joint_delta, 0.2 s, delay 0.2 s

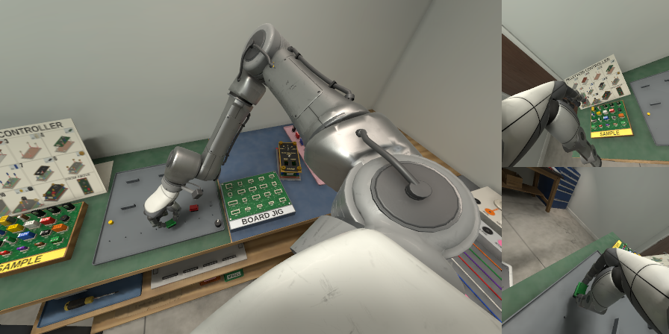R joints 92 44 -126 115 12 -5 68, 494 -10 68, 1 2 -100, 8 100 2, 10, tips 16 32 134, 16 69 135, 7 48 69, -11 45 61. L joints 51 74 -16 127 73 -99 54, 580 346 417, 0 0 -100, -100 0 0, 104, tips 9 10 133, 25 -112 135, 6 -113 135, -11 -113 131. Torso joints 826. Base. Head -39 48. Camera 117 -48 642, 51 -42 -75, -63 -77 0

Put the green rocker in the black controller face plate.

R543605476569536464542490t501514496i502486496m500501499r500502499 L502499499500499499501500 B500500500 E501500
